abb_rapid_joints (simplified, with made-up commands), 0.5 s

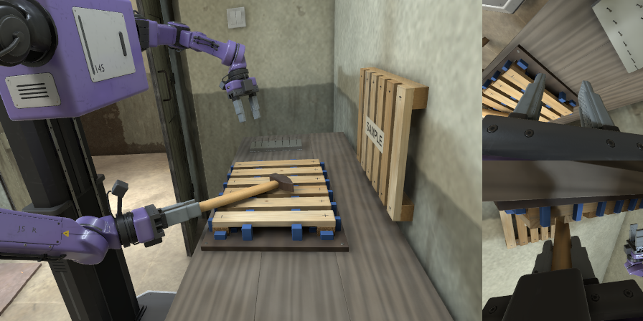R joints -14 64 120 114 77 -56 -33, 328 -158 865, 83 56 0, -55 80 -25, 25. L joints 78 88 84 131 -82 -69 14, 403 280 954, 21 -23 -95, 75 66 0, 47. Torso joints 832. Base. Camera 554 -709 1193, -18 91 -36, 98 15 -10
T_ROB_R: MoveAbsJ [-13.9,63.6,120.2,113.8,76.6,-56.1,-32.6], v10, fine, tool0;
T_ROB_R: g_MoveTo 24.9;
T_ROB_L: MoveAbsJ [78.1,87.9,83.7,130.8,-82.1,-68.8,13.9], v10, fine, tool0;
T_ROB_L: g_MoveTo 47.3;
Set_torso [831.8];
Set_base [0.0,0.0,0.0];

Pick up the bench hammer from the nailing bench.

T_ROB_R: MoveAbsJ [-17.7,64.1,123.5,117.8,77.2,-54.6,-61.1], v40, fine, tool0;
T_ROB_R: g_MoveTo 0.0;
T_ROB_L: MoveAbsJ [78.1,87.9,83.6,130.8,-82.2,-68.7,14.0], v10, fine, tool0;
Set_base [-0.1,0.0,0.0];
